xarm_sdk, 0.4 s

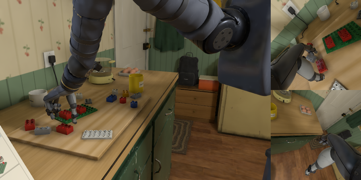R 464 -208 252, 0 0 -100, 100 0 0, 96, tips 15 -12 123, 21 106 124, 4 106 125, -13 107 122, -28 104 102. L 340 580 67, 1 -1 -100, -83 -56 0, 73, tips 15 -2 124, 24 -91 125, 6 -91 125, -10 -39 65, -22 -39 59. Base. Camera -375 702 390, 83 -46 -31, -49 -87 0
right.set_servo_cartesian([463.9, -207.9, 252.4, -180.0, 0.0, 90.0])
right.set_gripper_position(850)
right.move_thumb(14.9, -12.0, 123.1)
right.move_index(21.1, 105.6, 124.2)
right.move_middle(3.9, 106.3, 125.3)
right.move_ring(-12.5, 106.7, 121.6)
right.move_little(-28.2, 104.3, 102.2)
left.set_servo_cartesian([340.4, 580.2, 67.0, -179.7, -0.7, -56.0])
left.set_gripper_position(647)
left.move_thumb(15.1, -2.4, 124.2)
left.move_index(23.8, -90.5, 125.3)
left.move_middle(6.0, -90.6, 124.7)
left.move_ring(-9.8, -39.4, 64.6)
left.move_little(-21.7, -38.9, 59.3)
base.move(0.0, 0.0, 0.0)

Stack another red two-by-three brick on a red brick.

right.set_servo_cartesian([464.4, -208.5, 252.0, -180.0, 0.0, 90.0])
left.set_servo_cartesian([335.1, 581.1, 63.1, -179.8, -0.1, -55.7])
left.set_gripper_position(635)
left.move_thumb(15.2, -5.0, 124.2)
left.move_index(23.7, -88.5, 125.4)
left.move_middle(6.0, -88.2, 125.3)
left.move_ring(-9.8, -40.4, 65.5)
left.move_little(-21.2, -39.3, 59.0)
